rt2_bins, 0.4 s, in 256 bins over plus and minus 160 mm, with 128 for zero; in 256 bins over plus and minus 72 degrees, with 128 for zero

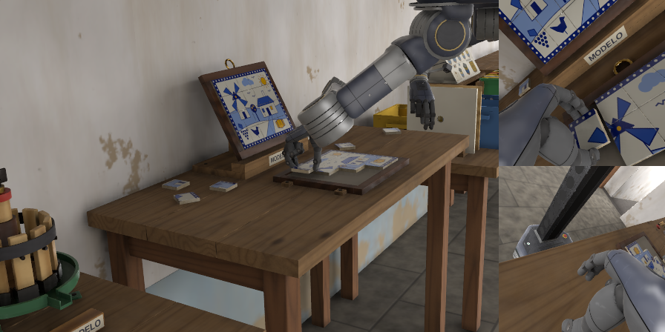R 346 -457 61, 0 2 -100, -54 84 1, 69, tips 15 5 125, 24 89 126, 6 89 125, -10 40 66, -21 39 59. L 487 100 44, 0 0 -100, -100 0 0, 49, tips 15 -12 124, 24 -76 126, 6 -76 125, -10 -43 56, -22 -42 51. Base. Camera -366 1534 522, 56 -78 -27, -82 -57 -5

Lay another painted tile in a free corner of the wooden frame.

0 120 88 129 128 128 134 73 128 128 128 128 128 128 128 128 128 128 128 128 128 128 128 128 128 128 128 128 128 163 128 128 128 128 128 128 128 128 128 128 128 128 128 128 128 128 128 128
